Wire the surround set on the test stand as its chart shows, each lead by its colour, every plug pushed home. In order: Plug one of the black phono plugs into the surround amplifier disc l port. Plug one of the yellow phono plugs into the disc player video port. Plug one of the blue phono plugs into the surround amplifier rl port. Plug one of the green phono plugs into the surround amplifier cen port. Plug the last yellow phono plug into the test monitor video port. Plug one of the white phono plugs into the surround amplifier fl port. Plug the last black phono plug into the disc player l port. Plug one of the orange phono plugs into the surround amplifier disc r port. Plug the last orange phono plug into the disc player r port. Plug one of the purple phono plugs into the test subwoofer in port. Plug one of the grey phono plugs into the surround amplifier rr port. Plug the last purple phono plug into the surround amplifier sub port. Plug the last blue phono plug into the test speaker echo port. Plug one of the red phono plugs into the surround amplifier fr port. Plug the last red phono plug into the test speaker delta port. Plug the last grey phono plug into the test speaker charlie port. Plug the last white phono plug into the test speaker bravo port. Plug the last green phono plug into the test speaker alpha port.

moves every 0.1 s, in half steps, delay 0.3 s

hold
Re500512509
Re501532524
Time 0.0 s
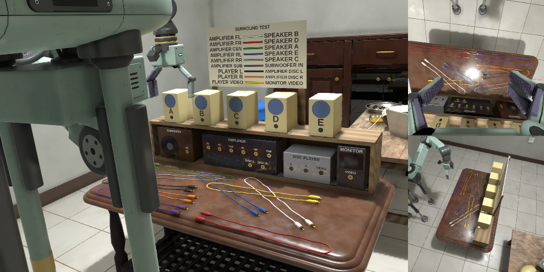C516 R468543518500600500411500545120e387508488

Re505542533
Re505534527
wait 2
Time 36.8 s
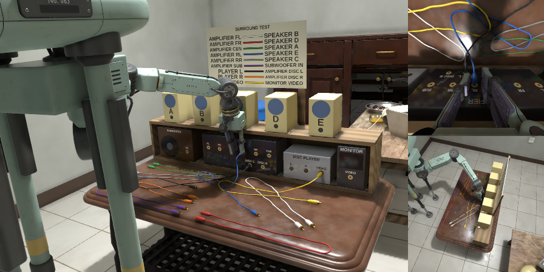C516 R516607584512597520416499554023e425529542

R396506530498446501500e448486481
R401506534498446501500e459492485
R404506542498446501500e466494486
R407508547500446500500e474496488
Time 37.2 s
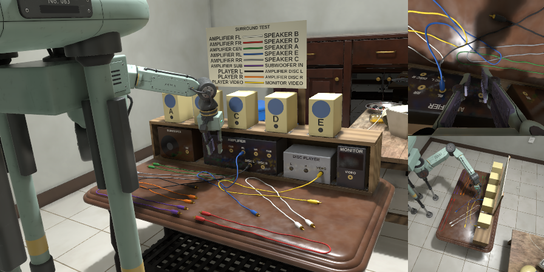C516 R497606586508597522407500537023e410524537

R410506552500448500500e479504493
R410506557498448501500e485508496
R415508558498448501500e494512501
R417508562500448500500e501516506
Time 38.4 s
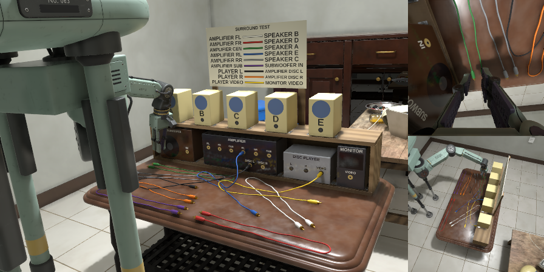C516 R437612624484598513435500424023e405534538

hold
R501500502
hold
hold
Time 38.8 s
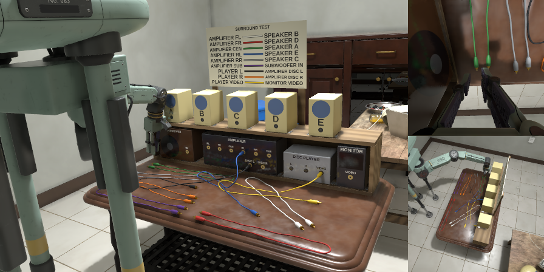C516 R430618634483598512441500420023e412543542

hold
R508516494500492500500e504500500
R514534488500486500500e507506501
R515546490500488500500
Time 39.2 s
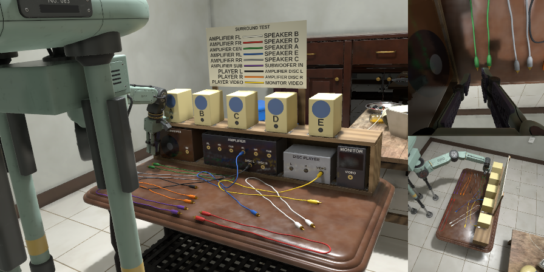C516 R430618634483598513440500420023e412543541

R512550492500492500500
R506542495500496500500
R502532499500498500500
R500520500
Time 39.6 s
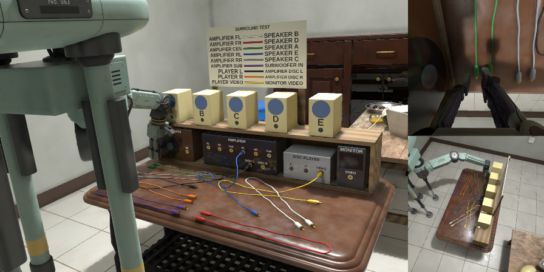C516 R433625632482598512447500415023e414545542

R502512499
hold
hold
R500502500500500500477
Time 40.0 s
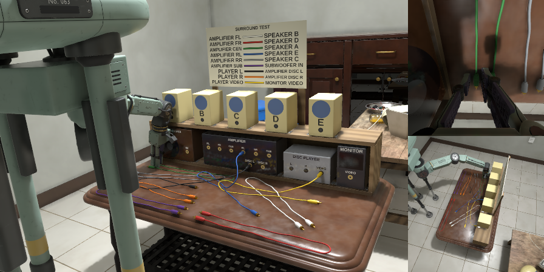C516 R433632632482598511448500415023e415549542

hold
hold
hold
hold
hold
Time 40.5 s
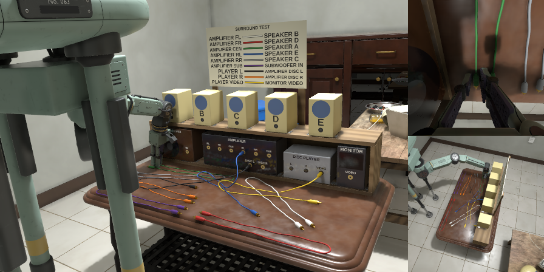C516 R433632632482598511448500415014e415550542

hold
hold
R500492500
R499476498
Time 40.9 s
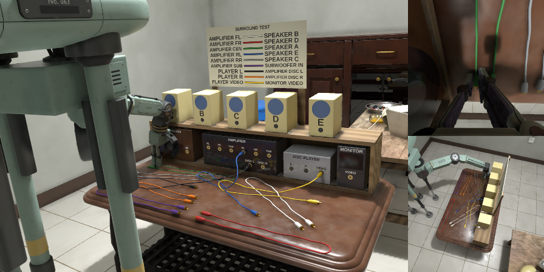C516 R433632632482598511448500415010e415550542

R506456481500504500500
R520444454500510500500e452434484
R536448435500524500500e445424476
R552462422498542501500e448436472
